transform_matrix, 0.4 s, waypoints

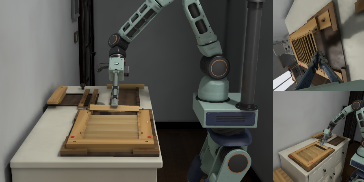R 453 174 55, 3 65 -76, 0 -76 -65, 4. Base. Camera 389 1626 480, -1 -97 -25, -100 1 1
matrix: 1.000 0.002 0.029 0.453 -0.017 -0.757 0.653 0.174 0.024 -0.653 -0.757 0.055; gripper: 0.004
base: 0.000 0.000 0.000

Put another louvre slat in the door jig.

matrix: 1.000 0.004 0.005 0.454 0.000 -0.757 0.654 0.190 0.007 -0.654 -0.757 0.036; gripper: 0.000
